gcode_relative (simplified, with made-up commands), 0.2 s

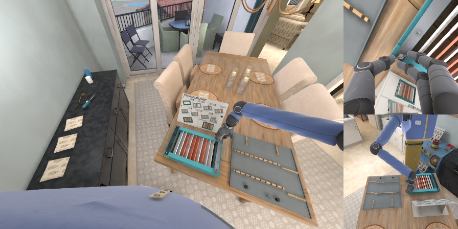R 736 -192 92, -1 0 -100, -51 86 0, 15, tips 0 -25 176, 15 25 178, -15 0 174. Base. Camera 131 21 976, 61 23 -76, 35 -94 -1

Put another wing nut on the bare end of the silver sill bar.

G91 G1 X0.0 Y0.0 Z0.0 A0.0 B0.0 C0.0 S19.7
M100 (thumb) 0.0 -3.7 0.6
M100 (index) 0.0 4.7 0.7
M100 (middle) 0.0 3.7 0.0
